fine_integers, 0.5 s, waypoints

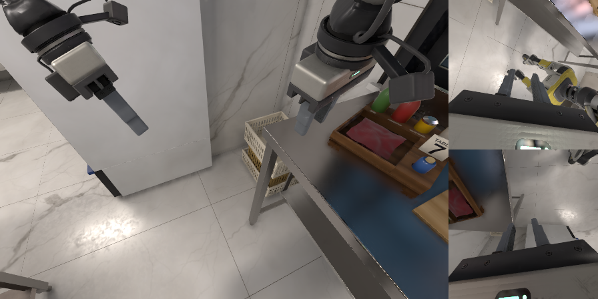R 375 -146 253, 15 -6 -99, -57 81 -14, 35. L 369 148 254, -10 -42 -90, -77 -53 34, 34. Base. Head 0 49. Camera 118 0 472, 66 0 -75, 0 -100 0
37523,-14641,25284,-9109,28694,-1598,3471,36864,14821,25382,24246,-11951,1310,3421,0,0,0,14,8509

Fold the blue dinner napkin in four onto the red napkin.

37544,-14622,25270,-9105,28678,-1583,3471,36868,14794,25384,24256,-11958,1296,3421,-10387,-1614,3107,35,8503
